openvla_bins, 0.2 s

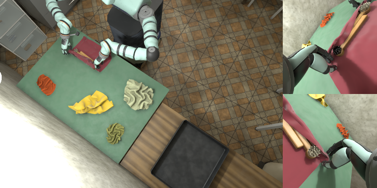R -524 -315 1352, 1 25 97, -42 88 -22, 27, tips 13 19 105, 18 59 106, 3 60 105. L -292 -207 1324, 1 25 97, 76 -63 15, 16, tips 13 -25 104, 18 -53 105, 3 -54 105. Base. Camera 1245, -1 -25 -97

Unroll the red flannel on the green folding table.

128 128 128 128 128 128 52 128 130 128 128 126 127 128 126 128 128 128 128 128 128 128 22 128 126 128 128 130 128 128 130 128 128 128 128
